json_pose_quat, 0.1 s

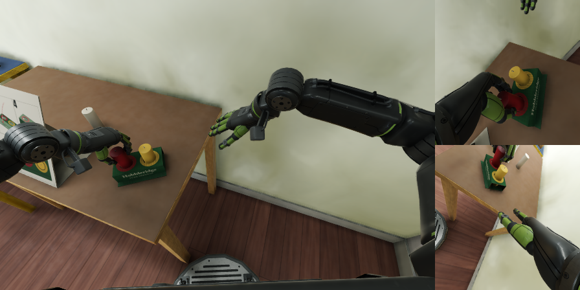R 444 -91 141, 0 -22 -98, 51 84 -19, 48, tips 69 88 87, 34 145 95, 6 155 100, -23 148 93, -49 123 83. L 440 290 97, 10 2 -99, -82 57 -7, 32, tips 15 -21 124, 24 -67 125, 5 -69 125, -10 -43 56, -22 -42 51. Base. Camera 98 -1 574, 62 -2 -79, -3 -100 0
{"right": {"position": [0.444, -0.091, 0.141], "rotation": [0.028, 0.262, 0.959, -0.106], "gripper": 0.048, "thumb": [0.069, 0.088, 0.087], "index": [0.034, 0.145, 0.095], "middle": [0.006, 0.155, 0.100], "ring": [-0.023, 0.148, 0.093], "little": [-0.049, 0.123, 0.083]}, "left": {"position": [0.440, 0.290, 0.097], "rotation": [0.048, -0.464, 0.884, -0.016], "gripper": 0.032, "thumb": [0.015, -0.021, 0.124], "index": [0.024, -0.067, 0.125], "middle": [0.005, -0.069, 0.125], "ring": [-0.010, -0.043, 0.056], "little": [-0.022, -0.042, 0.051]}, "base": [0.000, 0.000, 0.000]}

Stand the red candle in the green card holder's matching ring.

{"right": {"rotation": [0.027, 0.262, 0.959, -0.106], "index": [0.035, 0.147, 0.093], "middle": [0.006, 0.157, 0.098], "little": [-0.050, 0.123, 0.081]}, "left": {"position": [0.443, 0.288, 0.084], "rotation": [0.034, -0.465, 0.885, 0.011], "gripper": 0.018, "thumb": [0.016, -0.047, 0.117], "index": [0.022, -0.056, 0.122], "middle": [0.005, -0.057, 0.121], "ring": [-0.011, -0.043, 0.056]}, "base": [0.000, 0.000, 0.001]}
